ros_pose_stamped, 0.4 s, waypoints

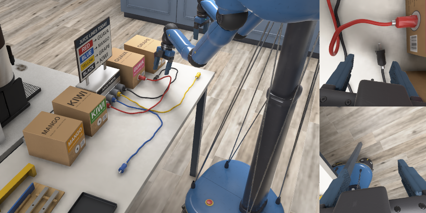R 568 -379 121, 0 0 -100, 0 -100 0, 94. L 550 30 67, 1 33 -94, 100 -3 0, 71. Base. Camera -500 1380 1133, 49 -62 -61, -78 -63 2
right_pose: {position: {x: 0.5681, y: -0.3787, z: 0.1210}, orientation: {x: 1.000, y: 0.000, z: 0.000, w: 0.000}}
right_gripper: {position: 0.0940}
left_pose: {position: {x: 0.5505, y: 0.0299, z: 0.0671}, orientation: {x: -0.707, y: -0.687, z: -0.119, w: 0.117}}
left_gripper: {position: 0.0709}
base: {forward: 0.0000, left: 0.0000, turn_left: 0.000}

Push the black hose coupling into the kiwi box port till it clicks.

right_pose: {position: {x: 0.5678, y: -0.3784, z: 0.1212}, orientation: {x: 1.000, y: 0.000, z: 0.000, w: 0.000}}
left_pose: {position: {x: 0.5523, y: 0.0305, z: 0.0614}, orientation: {x: -0.706, y: -0.689, z: -0.119, w: 0.115}}
base: {forward: 0.0001, left: 0.0000, turn_left: 0.000}
